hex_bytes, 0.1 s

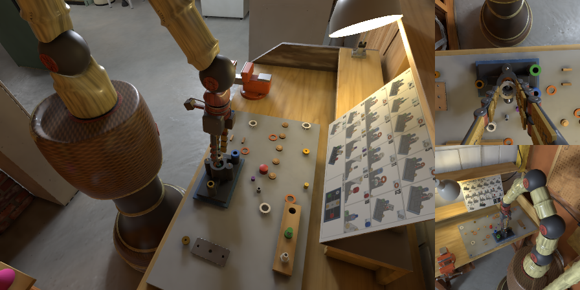R -47 570 485, -8 100 3, 34 0 94, 33. Base. Camera 1522, -6 74 67, 100 8 0

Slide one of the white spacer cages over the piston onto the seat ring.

806800842800800800D31800800800
